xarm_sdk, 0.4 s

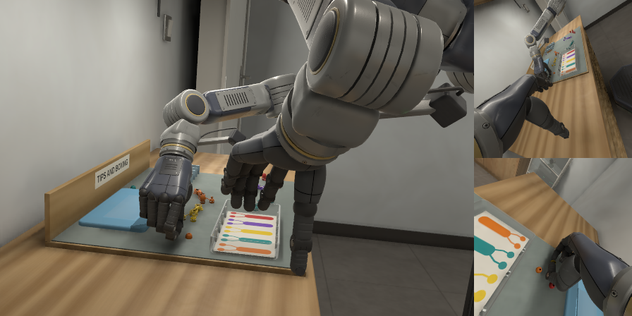R 518 155 17, 0 5 -100, -1 100 5, 1, tips 18 34 106, 19 56 108, 7 44 71, -10 41 63, -21 40 57. L 349 394 145, 8 -18 -98, -40 89 -20, 96, tips 15 12 123, 21 -106 124, 4 -106 125, -13 -107 122, -28 -104 102. Base. Camera 352 852 313, 10 -97 -21, -99 -11 8
right.set_servo_cartesian([518.0, 154.7, 17.4, 177.0, -0.2, -179.3])
right.set_gripper_position(7)
right.move_thumb(17.9, 34.0, 106.3)
right.move_index(18.6, 55.6, 107.7)
right.move_middle(6.7, 44.0, 70.6)
right.move_ring(-9.6, 40.6, 62.6)
right.move_little(-20.9, 39.5, 56.7)
left.set_servo_cartesian([349.3, 393.6, 145.1, -168.4, 0.0, -155.8])
left.set_gripper_position(850)
left.move_thumb(15.1, 12.0, 123.1)
left.move_index(21.1, -105.7, 124.2)
left.move_middle(4.0, -106.2, 125.3)
left.move_ring(-12.5, -106.9, 121.5)
left.move_little(-28.1, -104.4, 102.2)
base.move(0.0, 0.0, 0.0)

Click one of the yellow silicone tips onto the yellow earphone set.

right.set_servo_cartesian([518.6, 154.7, 21.5, 177.0, -0.2, -179.3])
right.set_gripper_position(0)
right.move_thumb(17.8, 35.0, 105.4)
right.move_index(18.6, 53.5, 106.7)
right.move_middle(6.7, 44.0, 70.4)
right.move_ring(-9.7, 40.7, 62.3)
right.move_little(-20.6, 39.5, 56.7)
left.set_servo_cartesian([349.4, 393.7, 145.0, -168.4, 0.0, -155.8])
base.move(-0.1, 0.0, 0.0)
